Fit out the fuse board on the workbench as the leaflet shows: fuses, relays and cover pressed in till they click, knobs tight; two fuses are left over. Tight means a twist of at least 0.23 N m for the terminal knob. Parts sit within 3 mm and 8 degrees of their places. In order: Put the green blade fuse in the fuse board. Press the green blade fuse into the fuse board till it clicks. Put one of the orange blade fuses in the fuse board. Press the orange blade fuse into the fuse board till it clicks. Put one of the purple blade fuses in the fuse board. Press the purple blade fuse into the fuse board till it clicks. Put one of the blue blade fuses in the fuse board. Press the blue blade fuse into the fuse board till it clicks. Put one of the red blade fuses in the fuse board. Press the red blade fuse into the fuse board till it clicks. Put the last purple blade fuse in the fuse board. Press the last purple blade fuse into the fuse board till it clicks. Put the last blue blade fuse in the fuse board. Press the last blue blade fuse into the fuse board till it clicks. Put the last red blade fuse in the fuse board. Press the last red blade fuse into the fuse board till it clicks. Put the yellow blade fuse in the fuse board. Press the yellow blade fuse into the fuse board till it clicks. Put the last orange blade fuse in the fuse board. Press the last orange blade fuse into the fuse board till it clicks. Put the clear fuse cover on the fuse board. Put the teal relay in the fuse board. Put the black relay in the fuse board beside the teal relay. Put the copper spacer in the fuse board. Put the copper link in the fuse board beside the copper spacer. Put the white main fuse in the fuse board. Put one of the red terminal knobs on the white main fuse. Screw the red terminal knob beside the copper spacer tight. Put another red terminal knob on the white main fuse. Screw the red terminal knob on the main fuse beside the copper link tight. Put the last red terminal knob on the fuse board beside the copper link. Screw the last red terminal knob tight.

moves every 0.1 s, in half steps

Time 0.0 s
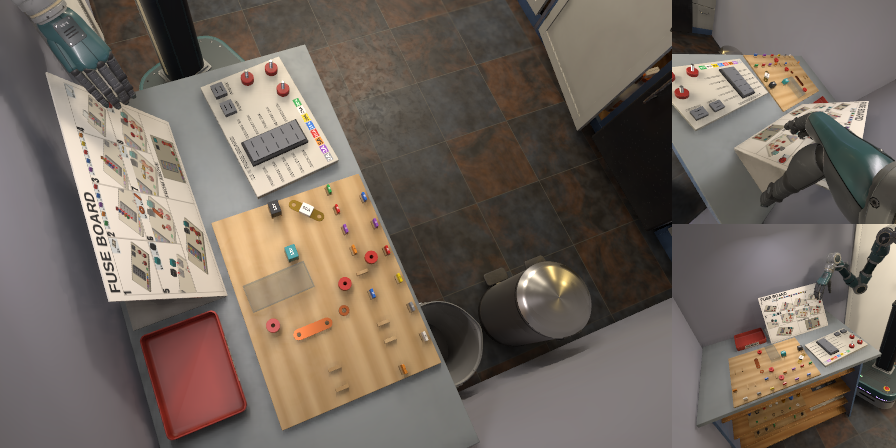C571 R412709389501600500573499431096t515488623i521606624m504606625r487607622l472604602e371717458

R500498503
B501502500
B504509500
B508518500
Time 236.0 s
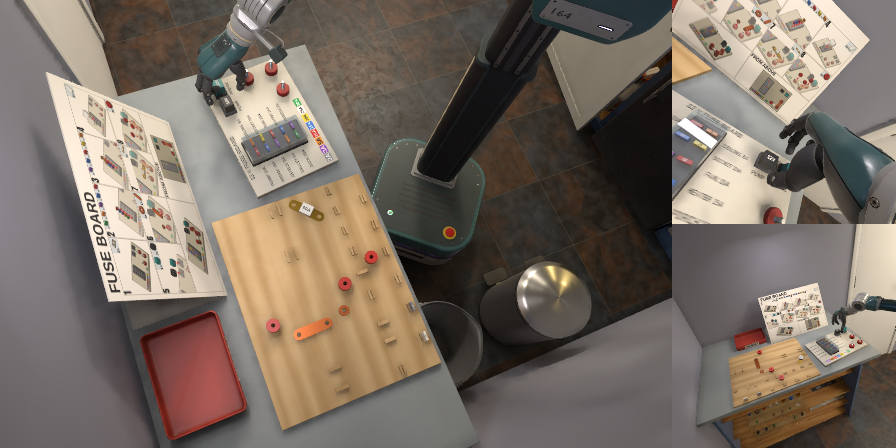C571 R460737403498600493412495452049t515507626i521589628m505554609r490540566l479539559e537683481

Ri494516496m501489468
Rt500490497
hold
Ri499501500m500501496
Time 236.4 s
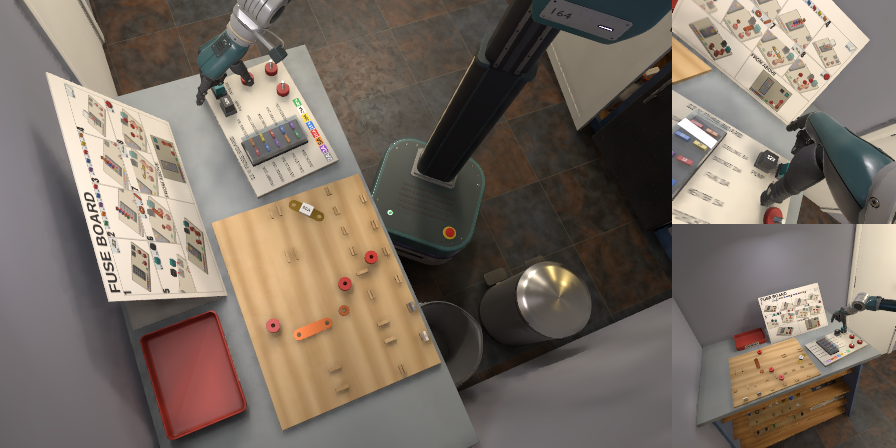C571 R460737403498600493412495452071t515488623i516605624m506543578r490540566l479539559e537683481

hold
hold
hold
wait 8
R505490491t500509502i500498501
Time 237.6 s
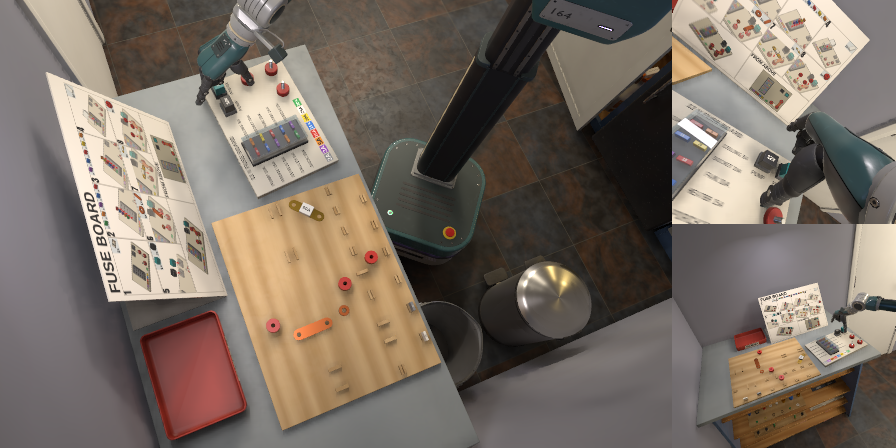C571 R460737403498600493412495452072t515487623i515606624m506544575r490540566l479539559e537683481

R512482484t500514502i500492502
R523484463500496500500t500515500i500489502
R534490443500492500500t500512494i500488500
R543494423500488500500t500511487i500489494
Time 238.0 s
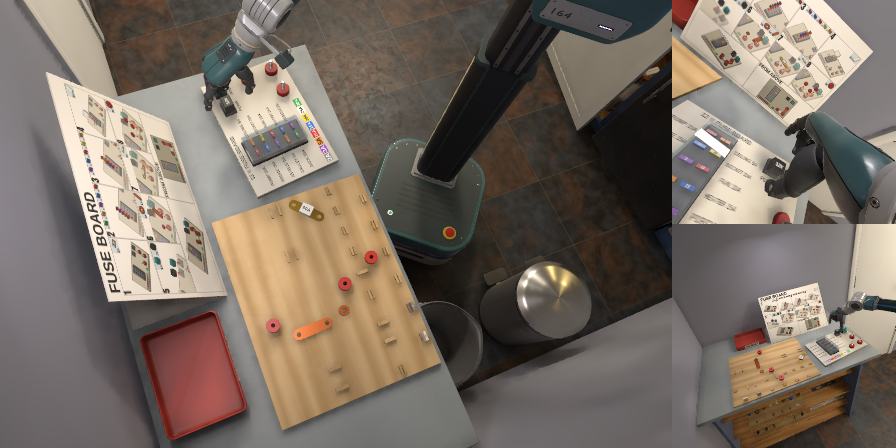C571 R464735396498600493414495450049t515505623i515593626m506544575r490540566l479539559e536684479

R551496409502486501500t501511484i500490489
R556498403502486501500t501510488i501489483e463512459
R559498402503484499500i501490488e462512453
R558498404501484498500i501490494e463514447
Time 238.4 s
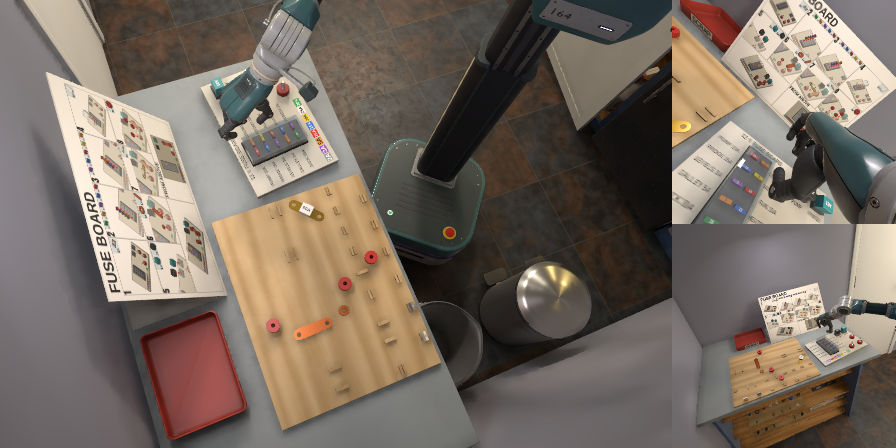C571 R476735376499600494420496441028t516518607i516577609m506544575r490540566l479539559e529687470

R557496401500484500500t500505500i500497499e464516441
R559496402500484500500t500503500i500499500e464518437
R559496402500484500500t500504499i500496498m500500499r500500499e468520430
R558498404500486500500t500499500i500497500r500500501e474522424
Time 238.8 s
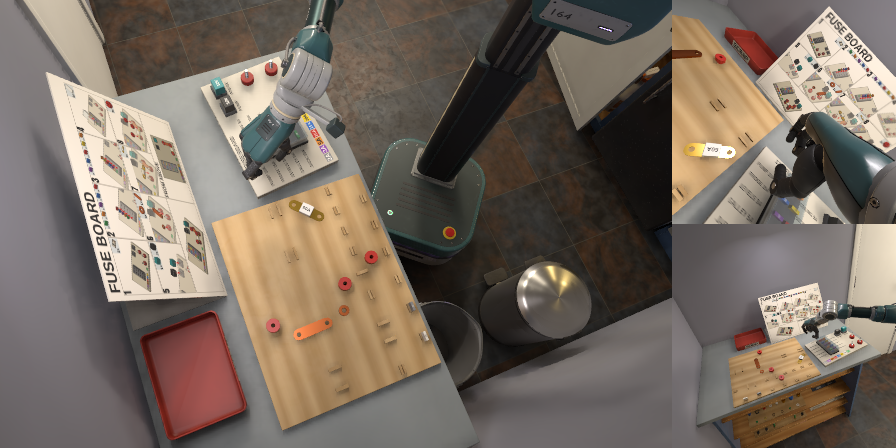C571 R488734356500600495427497432021t516522606i517572607m506544574r490540566l479539559e522691457

R558496404502486501500t500499500i500497500r500500501
R559496402502484501500t501508498i501491497m500500498r500500498l500500498
R559496402500484500500t501502500i500501500m500500501r500500499l500499500
R560496405500484500500m500500501r500500501
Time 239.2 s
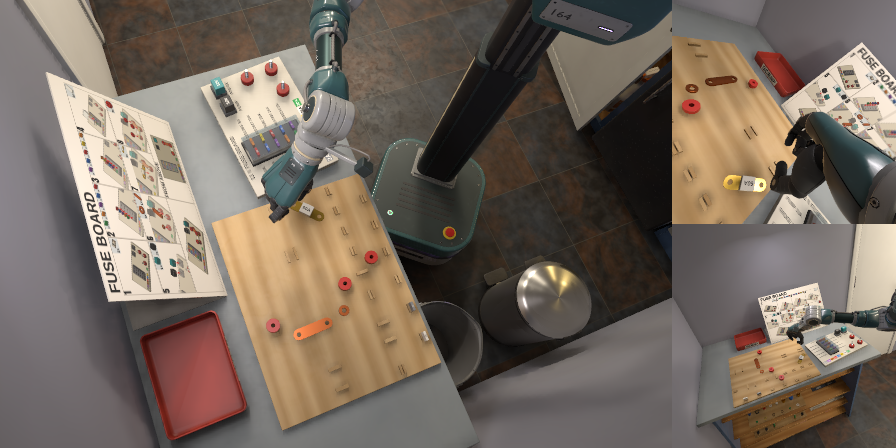C571 R499734335500600497435497424014t517526605i518566606m506544573r490540565l479539558e519697438

R560496405500484500500r500500501l500500501
R560496405500484500500
R560496405500484500500
R560496405502486501500
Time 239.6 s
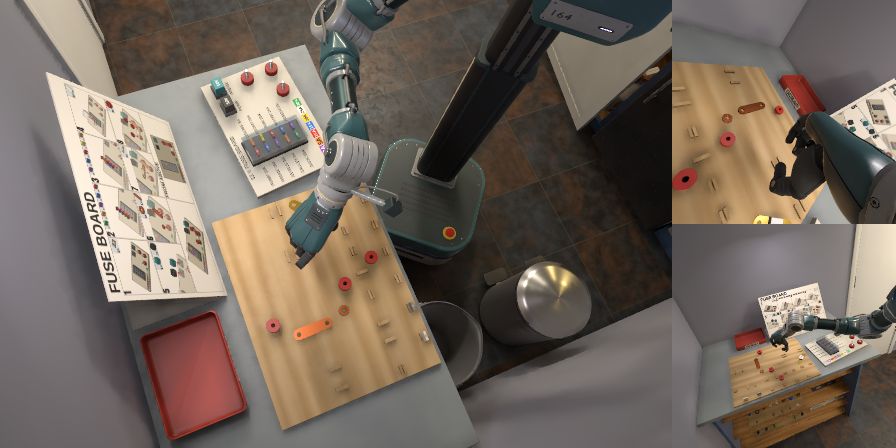C571 R512734315500600498444498417019t517523606i517571608m506544574r490540566l479539559e523702417

R560498405502486501500
R558508409500484500500
R551522416499484502500
R537546443499486502500
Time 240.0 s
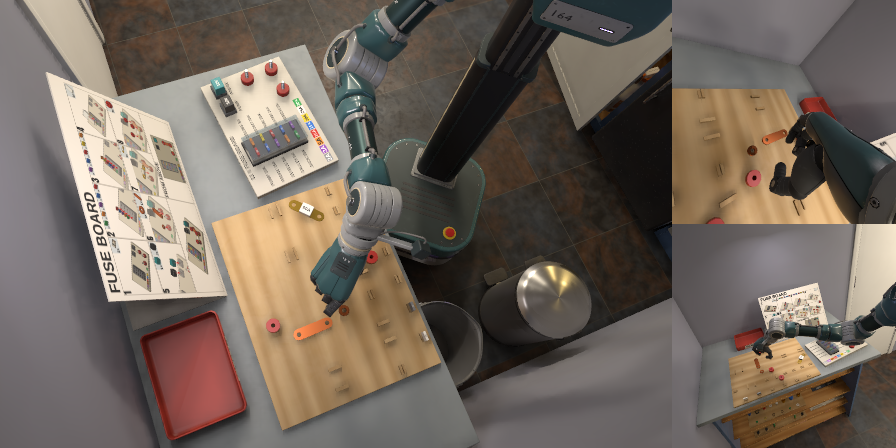C571 R523737295500600499453500412019t517523606i517571608m506544574r490540566l479539559e529704398

R522564469500488500500
R509566491500492500500
R503556499499494502500
R502544501499496502500
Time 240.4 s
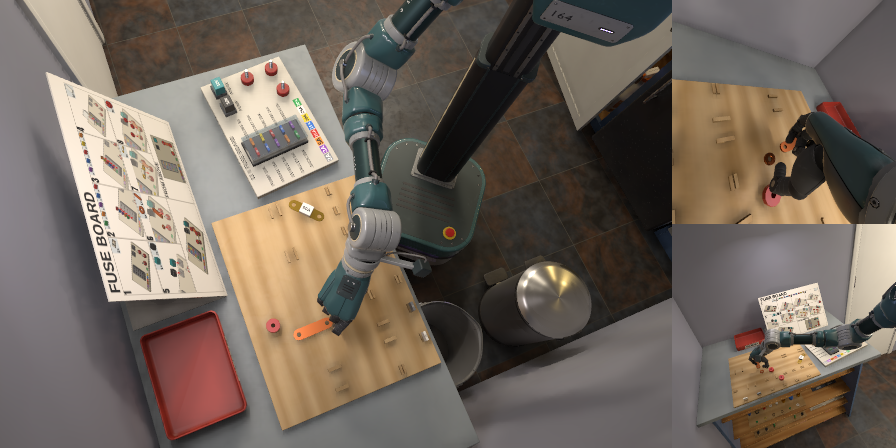C571 R525750291500600500459500409019t517523606i517571608m506544574r490540566l479539559e533705396

R503530502
R503516502498498499500
hold
R502498501500500500500
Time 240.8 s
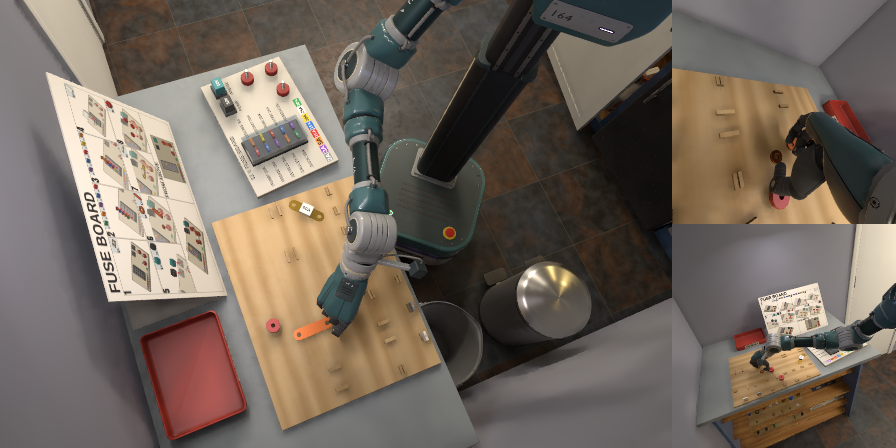C571 R526754291500600499461499408019t517523606i517571608m506544574r490540566l479539559e534706396

hold
hold
hold
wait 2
R503498504
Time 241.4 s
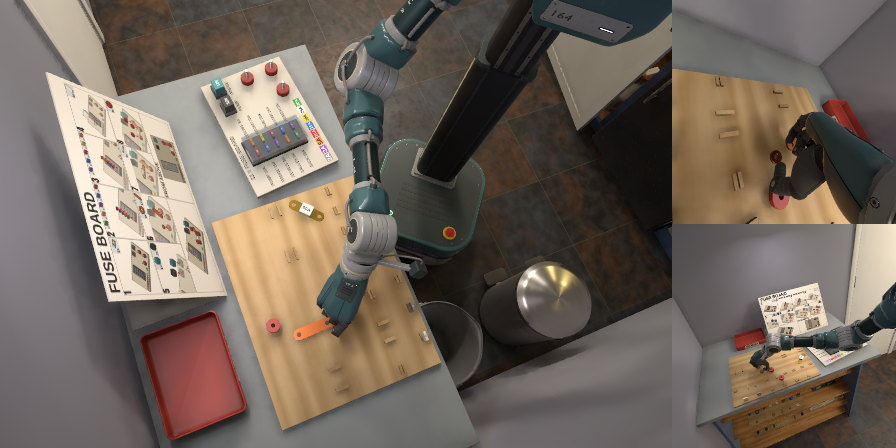C571 R526754291500600500461500408019t517523606i517571608m506544574r490540566l479539559e534706396

hold
R503498504
hold
hold
R502514501
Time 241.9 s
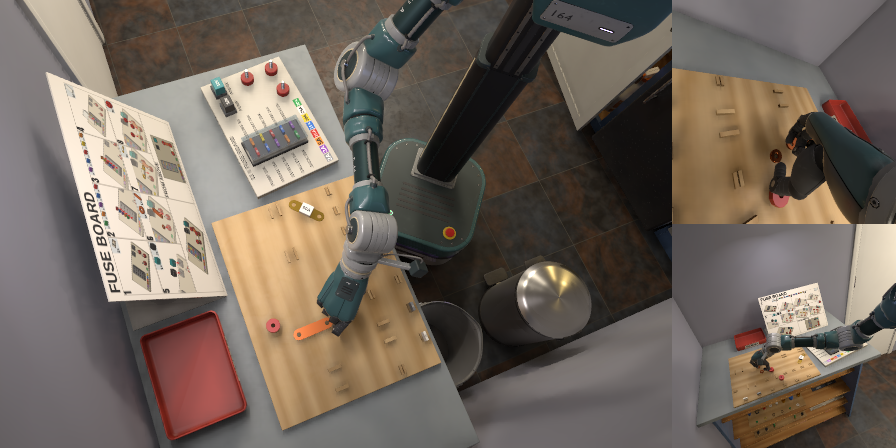C571 R526754291500600500461500408019t517523606i517571608m506544574r490540566l479539559e534706397

R502526501
R503530504
R503522504
R503514504
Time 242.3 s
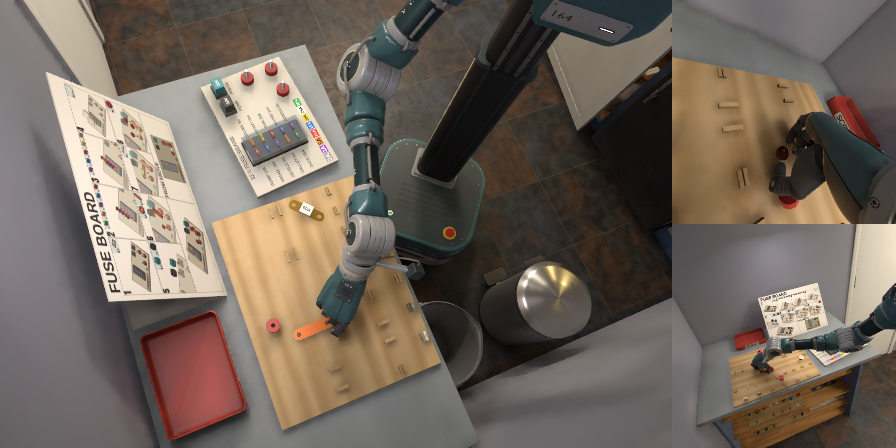C571 R526760291500600500461500408019t517523606i517571608m506544574r490540566l479539559e535707397

hold
Rt499499500
hold
hold
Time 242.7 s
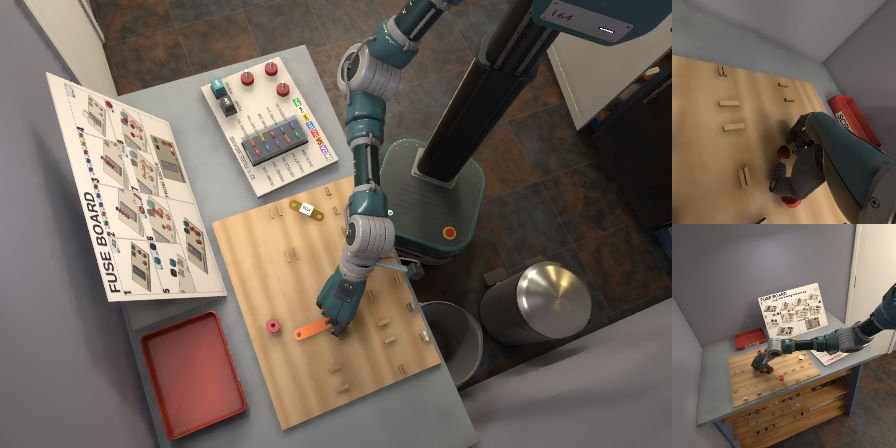C571 R526760291500600500460500408020t517523606i517571607m506544574r490540566l479539559e535707397

hold
hold
Rt500503500i500498500
Rt500505500i500495500
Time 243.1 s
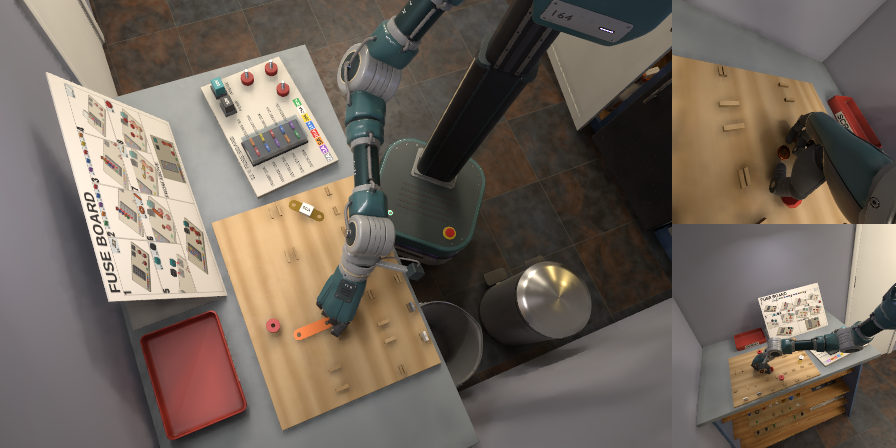C571 R526760291500600500460500408020t517523606i517571607m506544574r490540566l479539559e535707397

hold
Rt500503500i500495500
Ri500495500
Rt500502500
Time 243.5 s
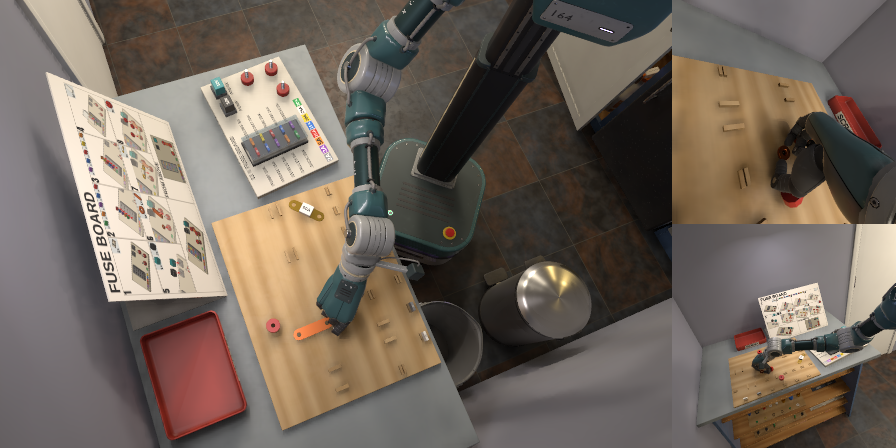C571 R526760291500600500461500408012t517528606i518565607m506544574r490540566l479539559e535707397

Rt501502500i501495500
Rt501503500i501495500
Rt500500499i500499500
Rt500501499i500499499m500500499r500500499
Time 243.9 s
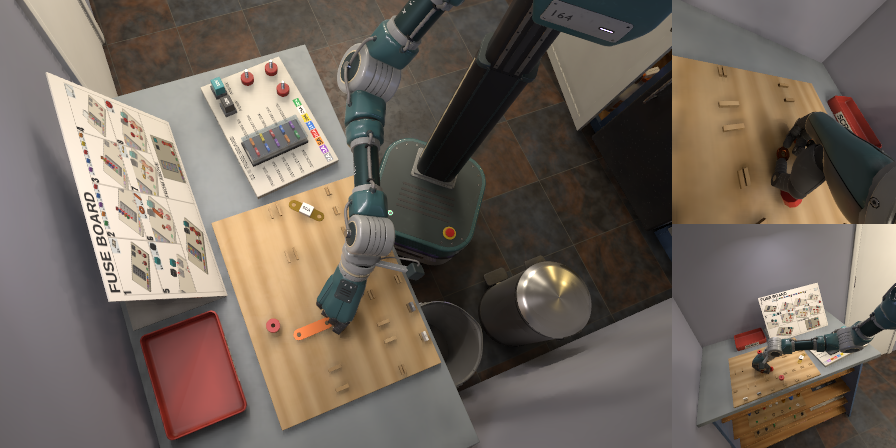C571 R526760291500600500461500408009t518529607i518562608m506544574r490540566l479539559e535707397

Rt500503498i500497498m500500497r500500497l500500497
R502488501l501500497
R502474501500502500500t500503499i501496499m500500497r500500497
R502454501500504500500m500500497r500500497l501501498
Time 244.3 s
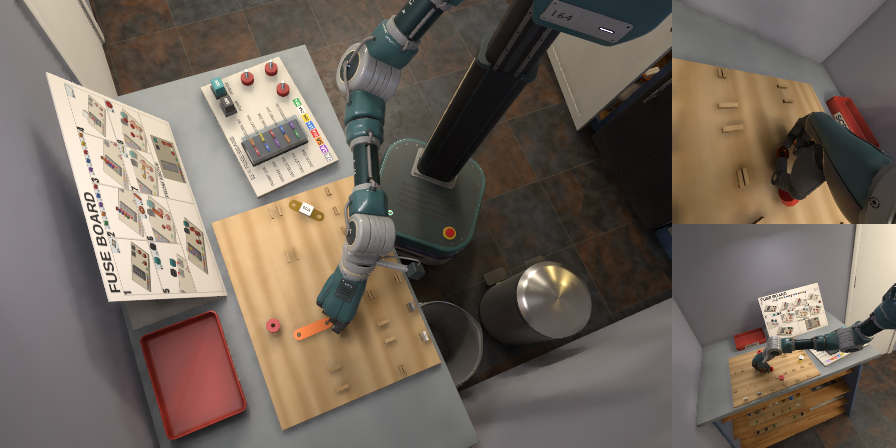C571 R526758291500600500460500408008t518530606i518562608m506544571r490540563l479539556e535707397

R503436504500508500500m500500497l500500498
R500416509499510502500m500500497r500500497l500500498e481486496
R496406519499512502500m500500497l500500498e477484501
R489422549500514500500
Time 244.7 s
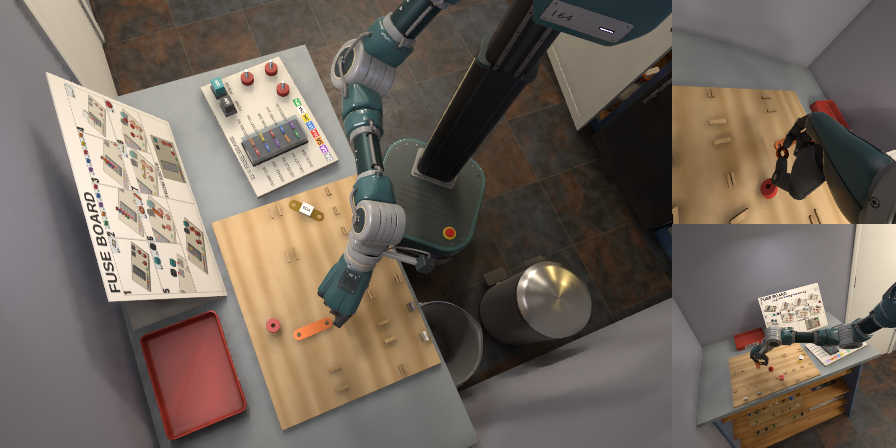C571 R525741293499600499454499411008t518531606i518562608m506544567r490540560l479540554e531705397

R480448581501514498500i500495498m500501498r500501498l500501499
R475476603502514501500
R472492611502514501500
R472502612501514498500m500500499r499502499l500501499
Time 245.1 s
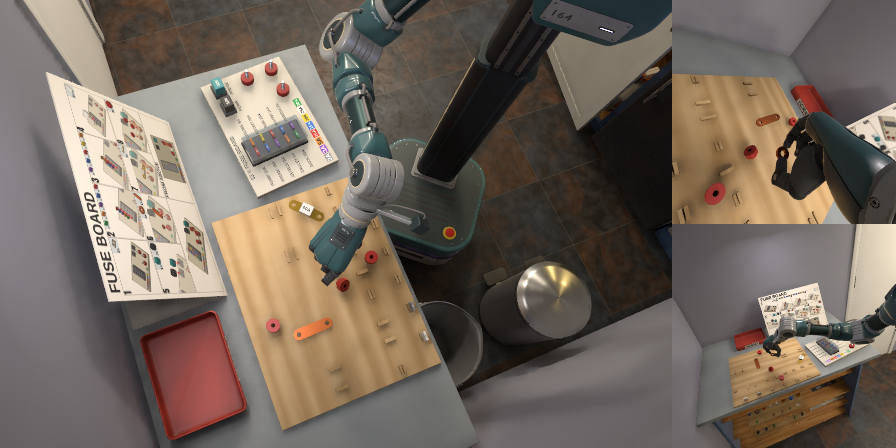C571 R520734312499600499445499416008t518531606i518562608m506545565r490541558l479541553e526705414

R471504610501514498500
R471504610500514500500
R473502611502514501500
R472502612502514501500
